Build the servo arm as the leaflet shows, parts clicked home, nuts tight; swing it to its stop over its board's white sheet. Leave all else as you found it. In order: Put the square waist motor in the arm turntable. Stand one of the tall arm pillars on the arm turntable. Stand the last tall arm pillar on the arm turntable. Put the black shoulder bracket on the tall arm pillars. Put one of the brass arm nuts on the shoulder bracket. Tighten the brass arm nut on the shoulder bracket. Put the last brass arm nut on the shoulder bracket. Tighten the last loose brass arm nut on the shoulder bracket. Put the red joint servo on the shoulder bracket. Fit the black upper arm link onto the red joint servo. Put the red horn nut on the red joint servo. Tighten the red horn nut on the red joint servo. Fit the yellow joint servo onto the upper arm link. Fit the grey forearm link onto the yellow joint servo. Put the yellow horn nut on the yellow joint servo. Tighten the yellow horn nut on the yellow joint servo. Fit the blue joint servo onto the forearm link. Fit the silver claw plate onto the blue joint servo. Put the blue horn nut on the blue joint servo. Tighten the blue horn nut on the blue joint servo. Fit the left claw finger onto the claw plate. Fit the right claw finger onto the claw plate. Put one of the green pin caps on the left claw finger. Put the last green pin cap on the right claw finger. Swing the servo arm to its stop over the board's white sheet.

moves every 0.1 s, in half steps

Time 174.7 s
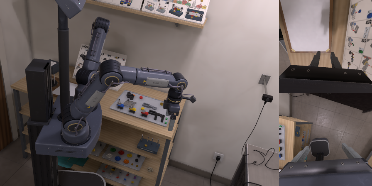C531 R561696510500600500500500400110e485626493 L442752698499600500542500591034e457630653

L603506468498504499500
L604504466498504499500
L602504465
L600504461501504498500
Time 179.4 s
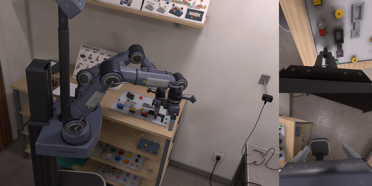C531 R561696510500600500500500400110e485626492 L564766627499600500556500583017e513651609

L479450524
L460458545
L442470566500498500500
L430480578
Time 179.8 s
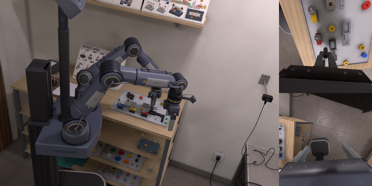C531 R561696510500600500500500400110e485626492 L554758639500600500556500583017e506643614

L426486580
L423488577
L422488576
L421488573500498500500
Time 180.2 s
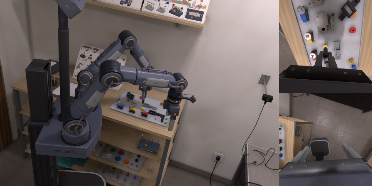C531 R561696510500600500500500400110e485626492 L540756654500600500555500583017e498637625

L421490570
L415490571
L416488567
L416488564
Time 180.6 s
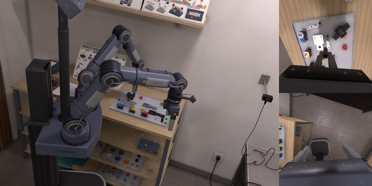C531 R561696510500600500500500400110e485626492 L520754671500600500555500584017e489633635

L411490563500498500500
L408490561
L408488558
L409488554502498501500
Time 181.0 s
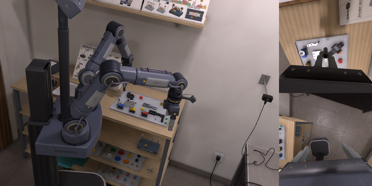C531 R561696510500600500500500400110e485626492 L501751685500600500554500584017e478631642

L404488553
L404488550
L402490546
L400490542
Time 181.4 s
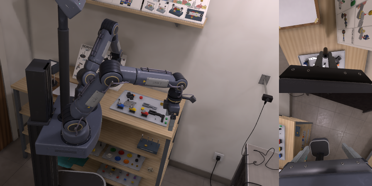C531 R561696510500600500500500400110e485626492 L480750695500600500553500585017e469629647

L398488541500498500500
L401488537
L398490535
L397490529
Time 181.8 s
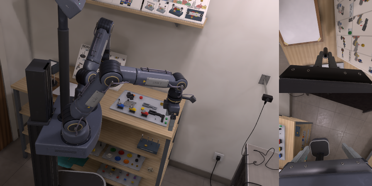C531 R561696510500600500500500400110e485626492 L461748703500600500553500585017e462630652

L397488527500498500500
L393488524
L393490521
L393490519500498503500
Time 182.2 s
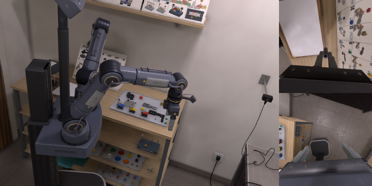C531 R561696510500600500500500400110e485627493 L438745709501600500552500585017e457632657

L393488514
L389488511
L393488509
L390490506500498500500
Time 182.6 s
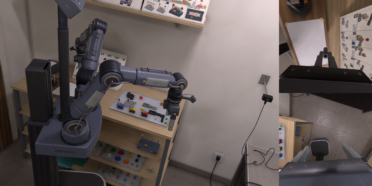C531 R561696510500600500500500400110e485627493 L412743712500600500551500586017e451636663

L389490503
L390490499
L391488497
L391488495502498501500
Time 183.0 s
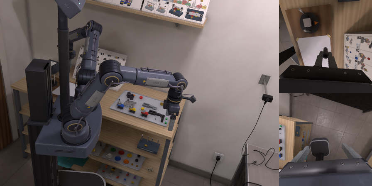C531 R561696510500600500500500400110e485627493 L388741713500600500550500586017e442642670

L393490491
L390490489
L391490487
L394488484
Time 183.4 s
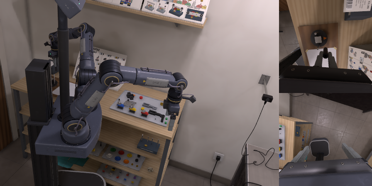C531 R561696510500600500500500400110e485627493 L368739711500600500550500587017e430650674

L398490482500498500500
L417502484
L443514489
L470516493
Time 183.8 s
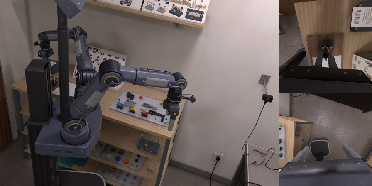C531 R561695510500600500500500400110e485627493 L350740708500600499549500587017e417658676

L491512496
L500506497
hold
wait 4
L500496497
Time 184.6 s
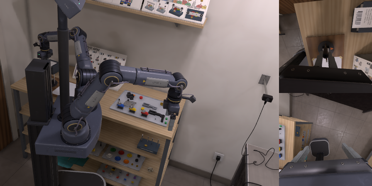C531 R561696510500600500500500400110e485627493 L349742708499600500549500587017e416659676

hold
L500498497
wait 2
L500500497
L501504498
L501508498
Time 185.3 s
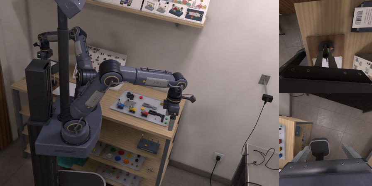C531 R561696510500600500500500400110e485627493 L349742708499600500549500587017e416659676

L500508497
L498506499
L498506499
L500504497
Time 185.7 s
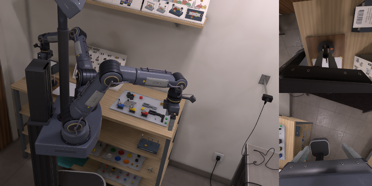C531 R561696510500600500500500400110e485627493 L349744708500600500549500587017e416660676

L500504497
hold
L498502499
L500500497
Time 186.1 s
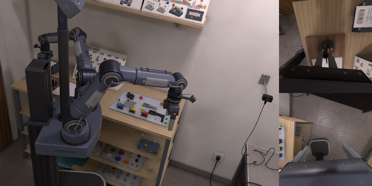C531 R561696510500600500500500400110e485627493 L349745708499600500549500587017e416660676

hold
hold
L498516499
L498534499
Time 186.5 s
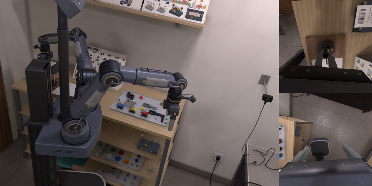C531 R561696510500600500500500400110e485627493 L349747708500600500549501587017e416660677

L500542497
L501538498
L501538498
L498540499
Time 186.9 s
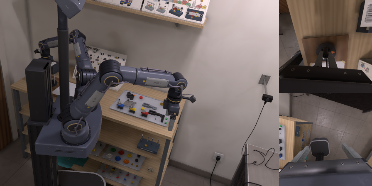C531 R561696510500600500500500400110e485627493 L349756708500600500549500587017e414665678

L498540499
L500538497
L500526497
L498514499
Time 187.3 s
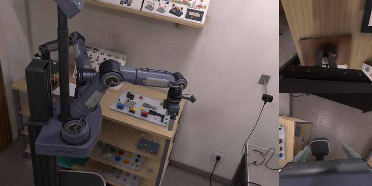C531 R561696510500600500500500400110e485627493 L349764708499600500549500587017e413669680

L498506499
L500504497
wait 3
L500500497500500500515
L500498497500500500508
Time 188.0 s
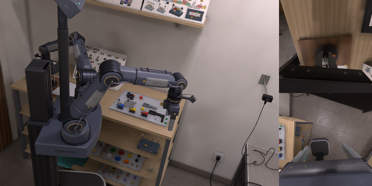C531 R561696510500600500500500400110e485627493 L349764708499600500549500587017e413669680

hold
hold
L500496500
L500476500
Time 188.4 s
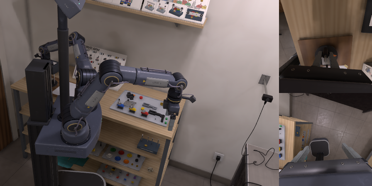C531 R561696510500600500500500400110e485627493 L349764708499600500549500587025e413669680

L500456497
L500446497
L501448498
L513450500
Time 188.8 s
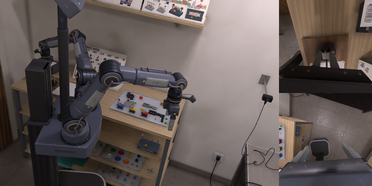C531 R561696510500600500500500400110e485627493 L349754708499600500549500587025e415664678

L531458499501500498509
L564472499
L590490498
L607498499500502500500
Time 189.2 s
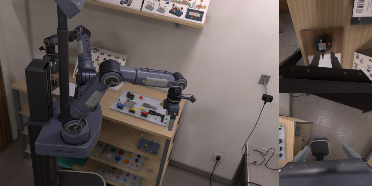C531 R561695510500600500500500400110e485627493 L359748708500600501549499587034e424654676

L609500495
L610502494
L606504493498502499500
L607504491
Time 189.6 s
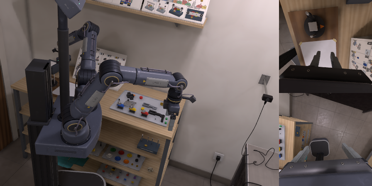C531 R561696510500600500500500400110e485627493 L386749707500600501550500586034e439644671

L607504489
L609504485
L606504483
L606504483500502500500
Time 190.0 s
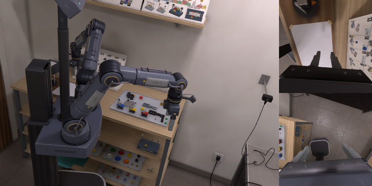C531 R561696510500600500500500400110e485627493 L407750705500600500551500586034e449637664

L607506481
L605504477
L607504476
L602504475498502499500
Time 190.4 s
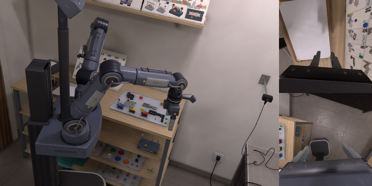C531 R561696510500600500500500400110e485627493 L434751700499600500551500586034e456631656

L602504472
L606504470
L603504468
L602504465501502498500
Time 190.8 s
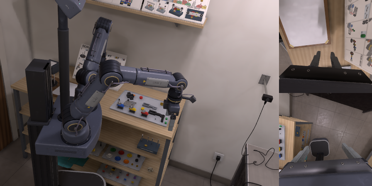C531 R561696510500600500500500400110e485627493 L457753694499600500552500585034e461629650

L601506464
L602506462
L602504459
L601504457500502500500
